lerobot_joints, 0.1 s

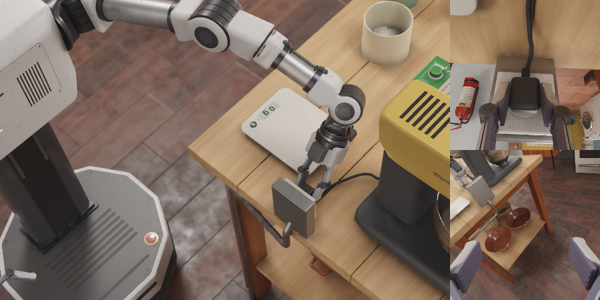R joints 158 54 125 74 -20 45, 541 -270 1100, 62 69 -37, 63 -72 -30, 96. L joints 109 17 44 27 -76 65, 710 315 967, -1 -55 -83, 100 0 -1, 35. Torso joints 664. Camera 1266 -301 2390, -45 33 -83, 71 69 -11
{"right_j1.pos": 157.7, "right_j2.pos": 54.1, "right_j3.pos": 125.2, "right_j4.pos": 73.9, "right_j5.pos": -20.2, "right_j6.pos": 45.5, "right_grip.pos": 100, "left_j1.pos": 108.9, "left_j2.pos": 16.9, "left_j3.pos": 43.7, "left_j4.pos": 27.4, "left_j5.pos": -76.0, "left_j6.pos": 65.0, "left_grip.pos": 36, "t1.pos": 664.0}

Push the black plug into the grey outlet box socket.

{"right_j1.pos": 158.1, "right_j2.pos": 56.0, "right_j3.pos": 124.8, "right_j4.pos": 70.1, "right_j5.pos": -19.3, "right_j6.pos": 48.3, "right_grip.pos": 100, "left_j1.pos": 110.0, "left_j2.pos": 15.2, "left_j3.pos": 46.6, "left_j4.pos": 29.1, "left_j5.pos": -74.4, "left_j6.pos": 64.4, "left_grip.pos": 0, "t1.pos": 664.2}
